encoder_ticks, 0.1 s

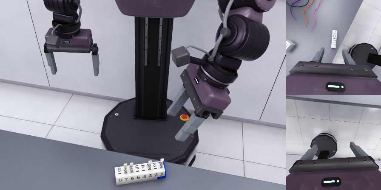R joints 127 53 -120 127 -78 18 160, 388 -215 909, 0 0 -100, 0 -100 0, 110. L joints 119 22 -124 74 -45 41 78, 628 61 966, 10 -43 -90, -98 -22 0, 60. Torso joints 630. Camera 1034 7 1396, -75 -3 -66, -5 100 1
3498,2654,684,3489,1160,2251,3863,110,3400,2303,636,2886,1531,2514,2939,60,630

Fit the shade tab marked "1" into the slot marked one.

done
